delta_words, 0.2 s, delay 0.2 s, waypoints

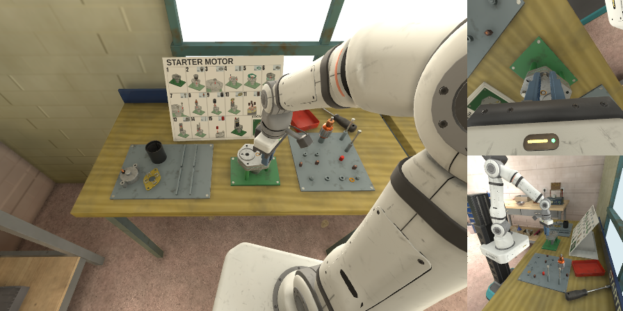R 102 500 377, 0 100 0, -61 0 -79, 15. Camera 605, 0 79 61, 100 0 0

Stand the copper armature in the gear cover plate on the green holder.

R right 20 up 30 away 20 ccw 7 open 21
